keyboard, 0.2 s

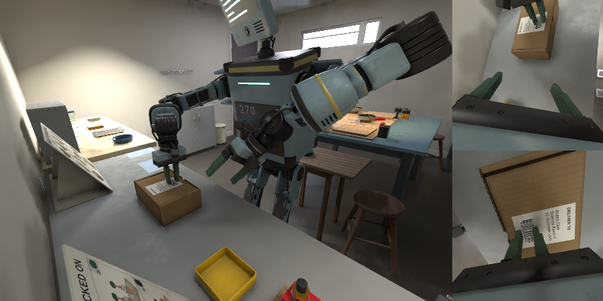R -215 370 680, -2 100 -1, -75 -2 -66, 22. L -19 286 537, -70 71 6, 62 56 55, 100. Base. Camera 455, -1 36 93, 100 4 0

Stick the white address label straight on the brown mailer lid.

L> d5 r3 s14 i2 l2
